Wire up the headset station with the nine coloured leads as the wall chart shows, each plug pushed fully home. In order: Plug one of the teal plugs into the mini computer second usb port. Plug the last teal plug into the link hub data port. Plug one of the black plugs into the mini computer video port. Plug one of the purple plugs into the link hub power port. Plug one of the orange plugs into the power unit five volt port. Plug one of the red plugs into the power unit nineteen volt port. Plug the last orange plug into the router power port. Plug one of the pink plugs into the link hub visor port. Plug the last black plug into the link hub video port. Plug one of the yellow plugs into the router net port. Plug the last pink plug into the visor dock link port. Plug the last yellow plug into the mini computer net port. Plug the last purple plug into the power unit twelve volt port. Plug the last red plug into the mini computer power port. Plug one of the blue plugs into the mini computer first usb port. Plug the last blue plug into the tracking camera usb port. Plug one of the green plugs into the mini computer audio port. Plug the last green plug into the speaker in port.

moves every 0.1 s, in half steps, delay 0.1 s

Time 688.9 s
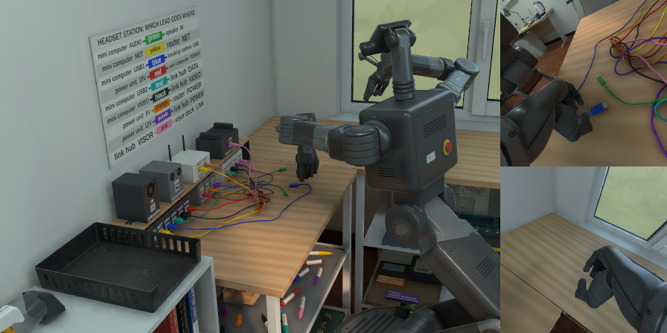C523 R600663795460591508520500598006t518532607i518563607m507544574r490540566l479539559e687640785 L533725749483599498488500599007t518469606i518437608m506457574r490460566l479461559e526659704

L496524498e508526501
L496520496e506522498
L494516498
L498512498
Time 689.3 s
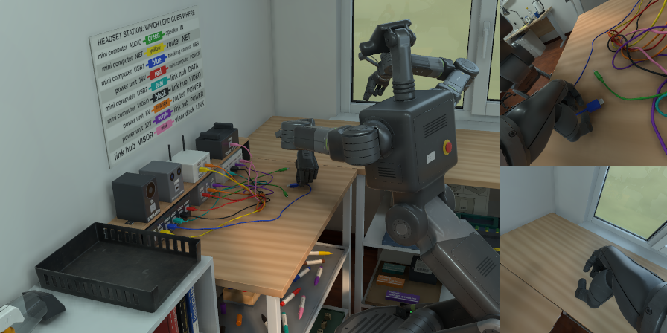C523 R600662795460591508520500598006t518532607i518563607m507544574r490540566l479539559e687639785 L532729749483599498488500599007t518469606i518437608m506457574r490460566l479461559e527663704

hold
L500500498
Lt500498500i501503500
Lt500496500i501505500
hold
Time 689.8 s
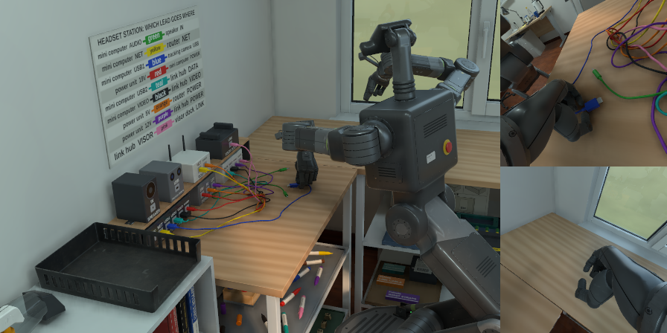C523 R600663795460591508520500598006t518532607i518563607m507544574r490540566l479539559e687639785 L532730749483599498488500599004t518467606i519439608m506457574r490460566l479461559e528664704

Li500505500
Lt500498500i500505500
Li500505500
Lt499498500i500505500
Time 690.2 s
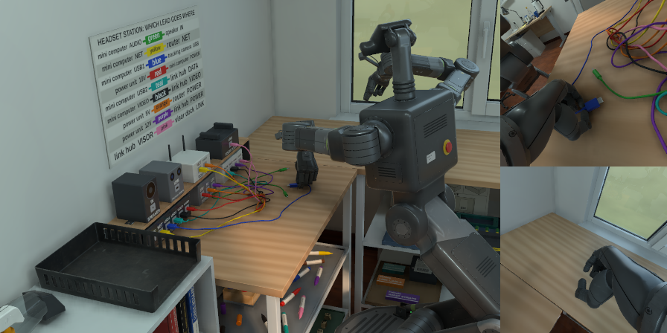C523 R600663795460591508520500598006t518532607i518563607m507544574r490540566l479539559e687639785 L532730750483599498488500599000t518464606i519444608m506457574r490460566l479461559e528664704

Lt499497500i500502500
Lt500495497i501506496r500500499l500500499
Lt502483489i504517488m500500497r500500497l500500498
Lt504474480i506525479l500500497
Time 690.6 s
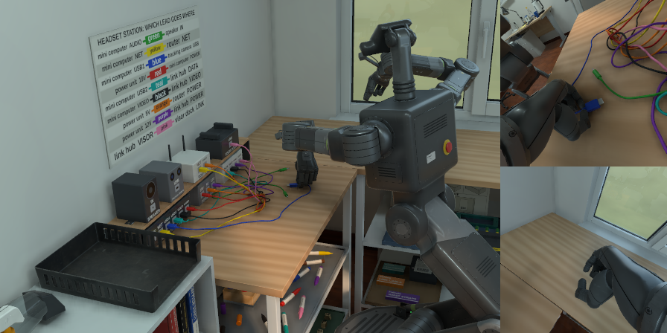C523 R600663795460591508520500598006t518532607i518563607m507544574r490540566l479539559e687639785 L532730749483599498488500599000t518462605i519447607m506457573r490460565l479461559e528664704

Lm500500497r500500497
Lt504478485i505520485m500500497r500500497l501499497
Lt503481488i504517488m500500497r500500497
Lt502485491i503514491m500500497r500500497l501499498
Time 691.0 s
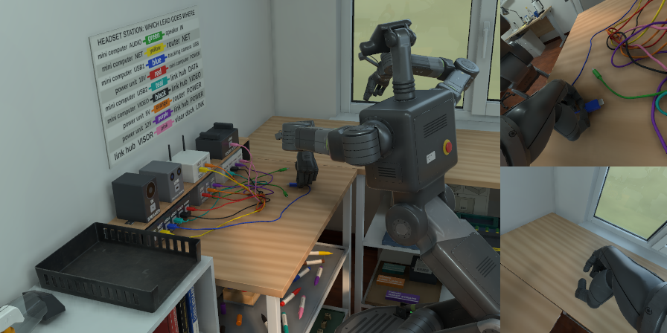C523 R600662795460591508520500598006t518532607i518563607m507544574r490540566l479539559e687639785 L532730749483599498488500599000t517462605i519448607m506457569r490460561l479460555e528664704

Lt502488493i502512493m500500497r500500497l500500498
Lt502491495i502509495m500500497l500500498
Lt501494497i501506497m500499498r500499498l500499498
L500496498t501497499i500504499m500499500r500498500l500499500
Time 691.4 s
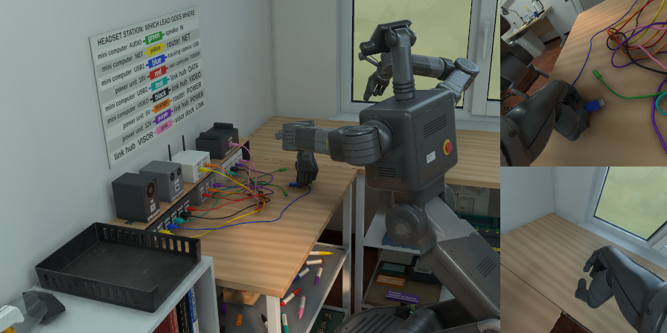C523 R600662795460591508520500598006t518532607i518563607m507544574r490540566l479539559e687639785 L532730749483599498488500599000t517462606i519448607m506457565r490460559l479460553e528664704

L500490498m500500502r500499502l500500502
L500480498t501496498i501504498m500500504r500500503l500501503
L500470496t501495497i501505497
L501462484t501494497
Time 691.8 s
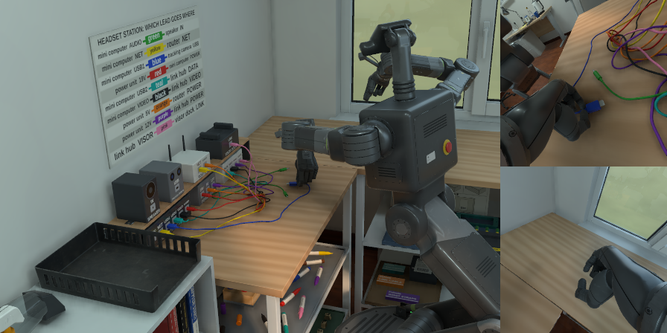C523 R600663795460591508520500598006t518532607i518563607m507544574r490540566l479539559e687639785 L532727749483599498488500599000t517463607i519448608m506456569r490459561l478460555e527662704

L505456464t501493497i501506497
L506448440i501507496m500500499
L508442420t501492496r500499499e427456452
L503442410i502508495e430432449
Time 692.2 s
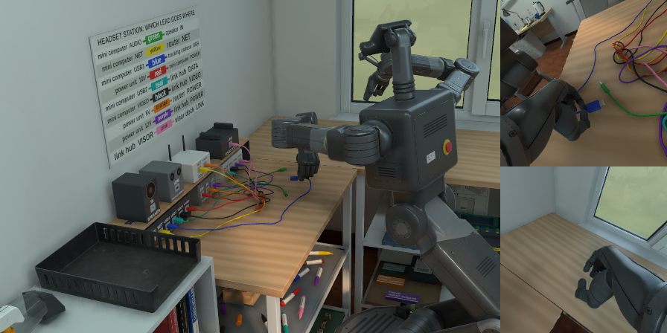C523 R600663795460591508520500598006t518532607i518563607m507544574r490540566l479539559e687640785 L533718740483599498488499599000t517463607i519448608m506456568r490459561l478460555e515656697

L495446401t502491495e438412445
L486454397t502490495i502509495e444406438
L478464396t502490494i500509494e447432432
L468474395498500500500t501491495i500508495e451438426
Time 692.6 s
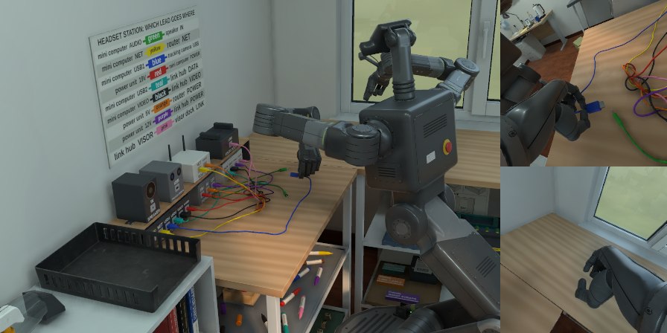C523 R600662795460591508520500598006t518532607i518563607m507544574r490540566l479539559e688640785 L531709720482598499488499599000t517463607i519448608m506456568r490458560l478460555e503640684

L462478397498502500500t501493496i501507496m500500501r500501501e461428425
L453476400500504502500t502492496e470422422
L449478402500506502500t502491495i501508495e468448415
L441478407498510504500e467468409
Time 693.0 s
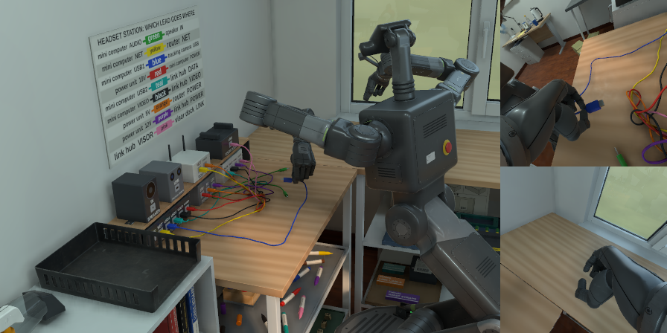C523 R600663795460591508520500598006t518532607i518563607m507544574r490540566l479539559e688640785 L523704701481598499491499600000t517463607i519448608m506456569r490459561l478460555e496627668

L434480413498512506500e471478410
L426480418499512508500
L423480426499514508500t501494497i497505497
L417480434499514508500
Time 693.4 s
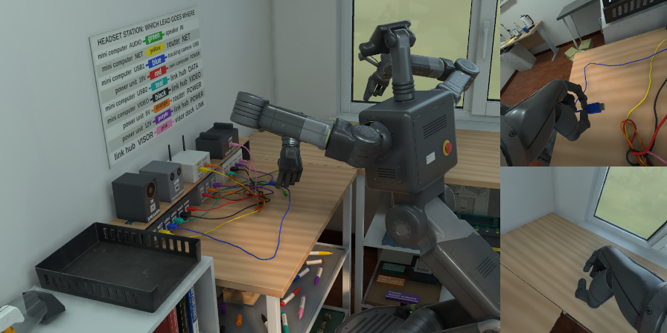C523 R600663795460591508520500598006t518532607i518563607m507544574r490540566l479539559e688640785 L509701685477597501500499600000t517463607i522449608m506456569r490459561l478460555e491623649

L410484439499514508500t501495498i498504498m500500501r500500501l501500501
L403488451501514508500i501505497e495498411
L397492462501516508500t501494497i501506496e500500426
L394496474501516508500t502493496e501504438
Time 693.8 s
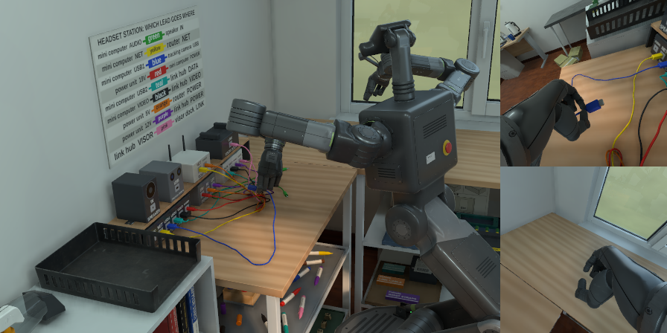C523 R600662795460591509520500598006t518532607i518563607m507544574r490540566l479539559e688640784 L490698675473596504510498599000t516463607i519448608m507456570r490459562l479460556e490623631

L393500486501514508500t502492496i502507496e499514456
L390502496501512508500e496522468
L389506504501512508500t502491496i502508495e497516484
L389506514502510506500t501490495i499508494
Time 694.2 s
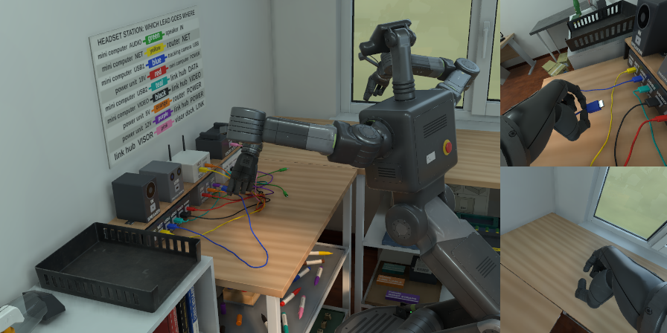C523 R600662795460591508520500598006t518532607i518563607m507544574r490540566l479539559e688640784 L471699673470595507518498598000t517463607i522449608m506456570r490459562l479460556e489625624

L390508520502508506500
L398504526
L412506528
L430504527t503490494i498509494m500500499r499500499l500500499
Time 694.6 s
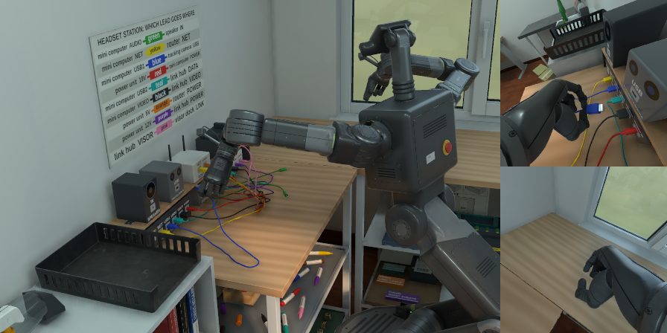C523 R600662795460591508520500598006t518532607i518563607m507544574r490540566l479539559e688640784 L448701677468594509522498598000t515462607i523449608m506456570r490459562l479460556e488628628

L446502522
L467500514t503489493i499510493
L483498507t504488493i501511492
Li501512492m500500499r500499499l500500499
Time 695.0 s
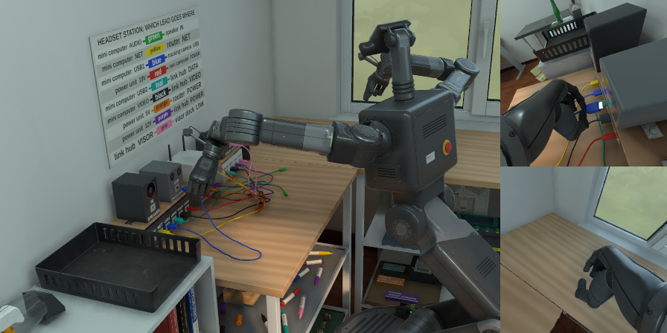C523 R600662795460591508520500598006t518532607i518563607m507544574r490540566l479539559e688640784 L440701680468594509522498598000t514462606i520448608m506456569r490459561l479460555e488630632

Lt505490494i502510493m500500497r500499498l500499498
Lt504493497i501507496
Lt504495498i501505497m500500499l501500500
Lm500500502r500500501
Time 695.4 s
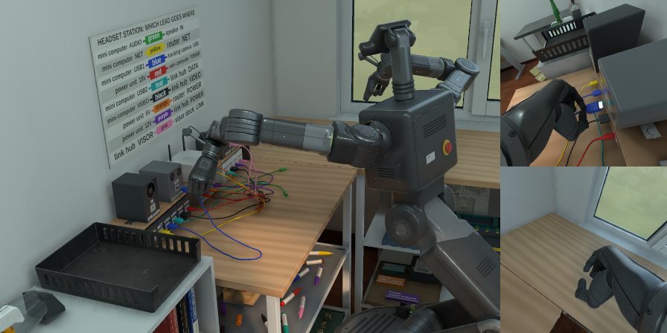C523 R600662795460591508520500598006t518532607i518563607m507544574r490540566l479539559e688640784 L440701680467594509522498597000t515462607i519448608m507456566r490459560l478459554e488630633

hold
hold
Lt502493497i501507496l500500501
L502498500
